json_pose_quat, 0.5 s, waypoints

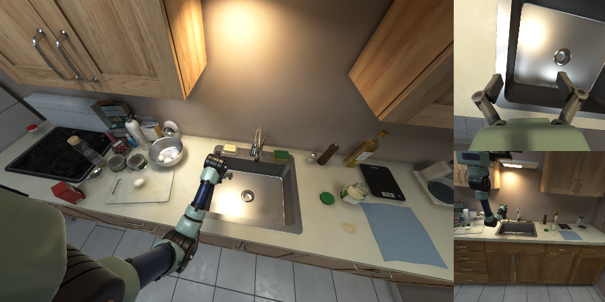R 88 439 103, -1 25 -97, 98 21 4, 96. Base. Camera 188 74 825, -10 60 -79, 99 16 0
{"arm": {"position": [0.088, 0.439, 0.103], "rotation": [0.081, -0.620, -0.775, -0.094], "gripper": 0.096}, "base": [0.000, 0.000, 0.000]}

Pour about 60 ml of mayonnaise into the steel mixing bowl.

{"arm": {"position": [0.193, 0.384, 0.128], "rotation": [0.119, -0.725, -0.658, -0.168]}}
